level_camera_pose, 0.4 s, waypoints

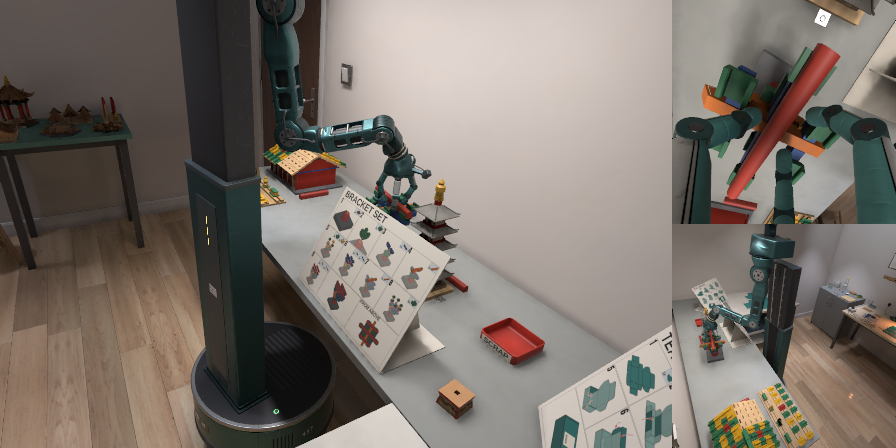R 209 546 1245, -2 100 3, -93 0 -36, 51, tips 0 -34 152, 29 17 153, -30 17 153. Base. Camera 729, 2 45 89, 100 -5 0
R552636561498600503407500464051t500500500i500500500m500500500 B500500500

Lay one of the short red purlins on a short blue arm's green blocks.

R550630564501600503412502452052i501500500
